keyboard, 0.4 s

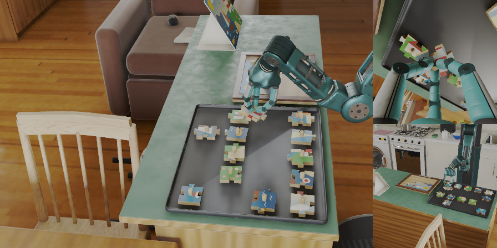R 148 796 1210, -22 97 5, -2 5 -100, 7, tips 0 -12 151, 10 6 152, -10 6 152. Base. Camera 879, -4 57 82, 100 7 0

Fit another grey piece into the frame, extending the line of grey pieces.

> a51 r8 w81 k6 e36 j22 x7
